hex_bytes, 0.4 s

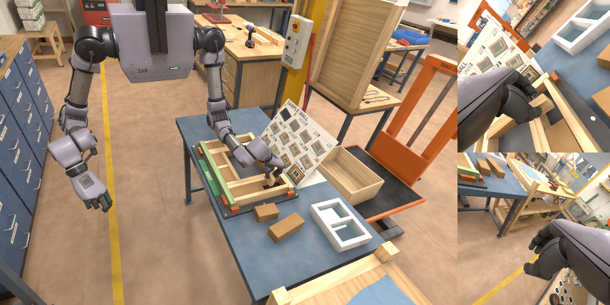R -387 733 564, 0 100 0, 80 0 -60, 29, tips 15 25 124, 22 69 126, 5 68 125, -11 40 66, -27 38 60. L 256 792 811, -5 99 12, -93 0 -38, 14, tips 15 -33 124, 22 -62 125, 5 -61 125, -12 -43 55, -28 -40 51. Base. Camera 894, 5 64 77, 100 -8 0

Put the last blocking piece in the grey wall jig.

800800800800800800B3C8008008008008008008008008008008008008008008008208098918737F681BFFF800800800800800800800800800800800800800800800800800800
